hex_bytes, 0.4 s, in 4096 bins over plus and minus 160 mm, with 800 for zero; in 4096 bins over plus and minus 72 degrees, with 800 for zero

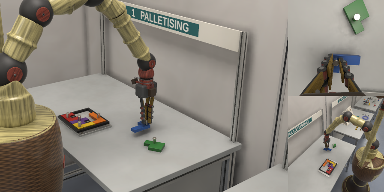R 15 818 1717, 0 100 0, -72 0 -70, 15. Base. Camera 888, 0 38 93, 100 -1 0

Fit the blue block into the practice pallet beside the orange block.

3FD97E66E80C806566F0E800800800
